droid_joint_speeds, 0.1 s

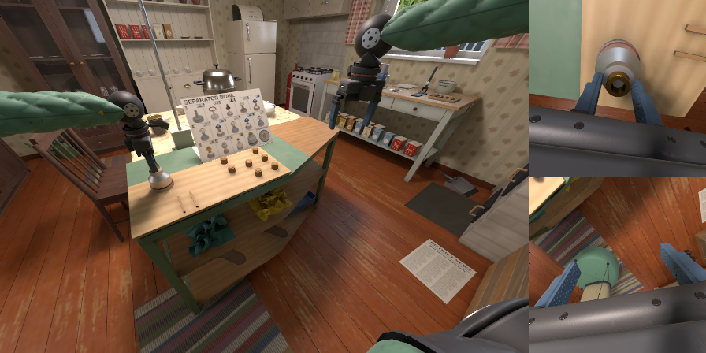R joints -15 126 23 119 123 -78 37, 602 -398 1054, 0 0 -100, 0 -100 0, 110. L joints 113 49 -113 106 -77 81 161, 755 258 892, 0 0 -100, -95 -31 0, 40. Torso joints 488. Camera 140 -20 1263, 77 -18 -62, -23 -97 0

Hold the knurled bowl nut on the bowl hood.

[0.00, 0.00, 0.00, 0.00, 0.00, 0.00, 0.00, 0.00, 0.00, 0.00, 0.00, 0.00, 0.00, 0.00, 0.00, 0.81, 0.000]
